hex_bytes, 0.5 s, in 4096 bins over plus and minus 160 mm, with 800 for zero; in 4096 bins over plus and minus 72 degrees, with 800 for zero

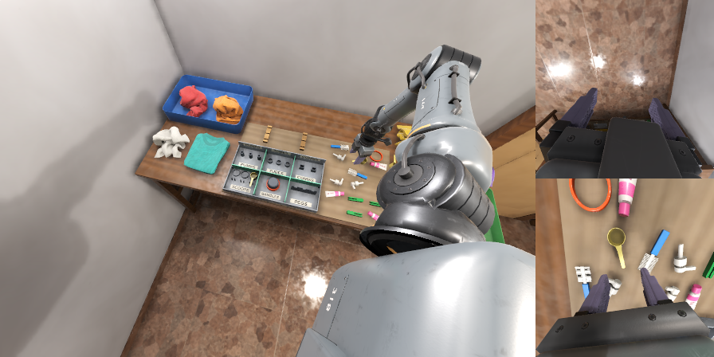R 425 852 523, -1 100 -1, 10 -1 -99, 54. L -316 751 -343, 0 100 0, -87 0 49, 94. Base. Camera 931, 0 90 43, 100 0 0

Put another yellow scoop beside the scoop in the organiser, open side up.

8237E18D080280582F9BF800800800800800800000800800800
